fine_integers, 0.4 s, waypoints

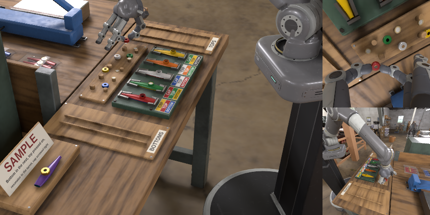R 523 -474 26, 15 7 -99, 89 43 17, 18, tips 0 -23 158, 30 107 171, 0 18 160, -30 107 170. Base. Camera 790 1213 976, -19 -78 -60, -97 23 1
52315,-47397,2592,16095,25806,2147,1761,0,-2264,15751,3034,10738,17067,0,1828,16038,-3034,10703,17015,0,0,0

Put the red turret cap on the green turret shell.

51484,-39104,6199,10122,29055,2375,276,0,-1978,15632,3034,10341,17272,0,1314,15713,-3034,9872,17491,1,0,-3
